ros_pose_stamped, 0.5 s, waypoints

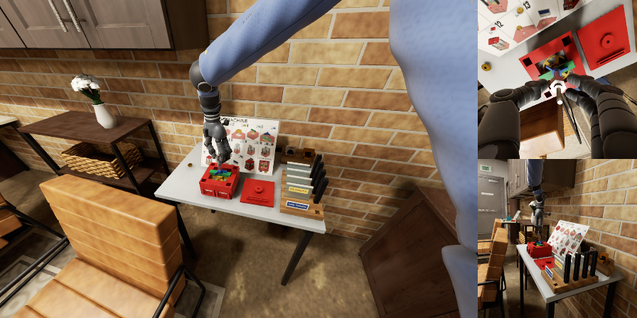R 708 134 158, -3 -3 -100, -63 -78 4, 32, tips 0 -28 176, 15 27 178, -15 27 178. Base. Head 4 37. Camera 136 -4 586, 80 6 -60, 7 -100 -1
pose: {position: {x: 0.7078, y: 0.1343, z: 0.1581}, orientation: {x: 0.943, y: -0.333, z: -0.009, w: 0.021}}
gripper: {position: 0.0324}
thumb: {thumb_x: 0.0000, thumb_y: -0.0281, thumb_z: 0.1764}
index: {index_x: 0.0152, index_y: 0.0267, index_z: 0.1777}
middle: {middle_x: -0.0152, middle_y: 0.0268, middle_z: 0.1779}
base: {forward: 0.0000, left: 0.0000, turn_left: 0.000}
head: {pan: 0.070, tilt: 0.648}

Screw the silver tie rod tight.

pose: {position: {x: 0.7047, y: 0.1316, z: 0.1585}, orientation: {x: 0.981, y: 0.191, z: 0.003, w: 0.020}}
gripper: {position: 0.0323}
thumb: {thumb_x: 0.0000, thumb_y: -0.0284, thumb_z: 0.1763}
index: {index_x: 0.0152, index_y: 0.0272, index_z: 0.1777}
base: {forward: -0.0001, left: 0.0001, turn_left: 0.000}
